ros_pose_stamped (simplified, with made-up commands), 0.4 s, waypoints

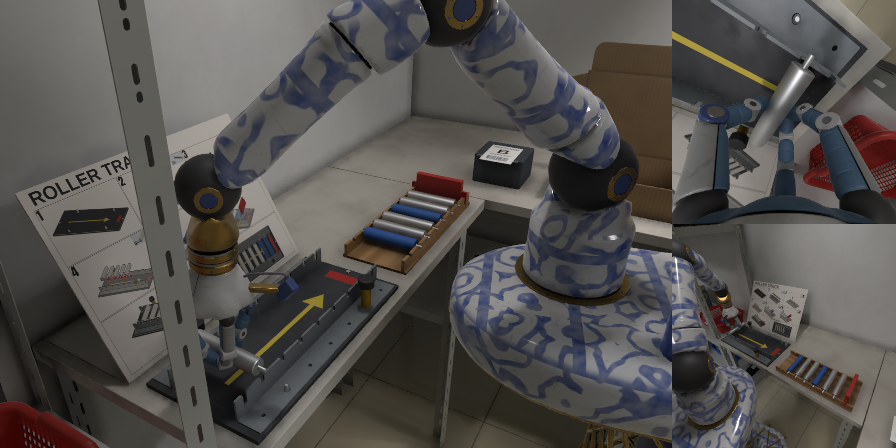R 511 268 62, 7 -2 -100, 26 97 0, 13, tips 0 -27 146, 5 7 146, -5 7 147. Base. Camera 186 778 562, 26 -85 -46, -96 -29 -2
pose: {position: {x: 0.5107, y: 0.2678, z: 0.0615}, orientation: {x: 0.130, y: 0.991, z: -0.004, w: 0.034}}
gripper: {position: 0.0135}
thumb: {thumb_x: 0.0000, thumb_y: -0.0274, thumb_z: 0.1462}
index: {index_x: 0.0053, index_y: 0.0066, index_z: 0.1463}
middle: {middle_x: -0.0049, middle_y: 0.0067, middle_z: 0.1469}
base: {forward: 0.0000, left: 0.0000, turn_left: 0.000}

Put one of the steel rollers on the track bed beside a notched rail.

pose: {position: {x: 0.5097, y: 0.2678, z: 0.0490}, orientation: {x: 0.130, y: 0.991, z: -0.002, w: 0.023}}
gripper: {position: 0.0195}
thumb: {thumb_x: 0.0000, thumb_y: -0.0035, thumb_z: 0.1354}
index: {index_x: -0.0205, index_y: -0.0120, index_z: 0.1226}
middle: {middle_x: 0.0226, middle_y: -0.0131, middle_z: 0.1218}
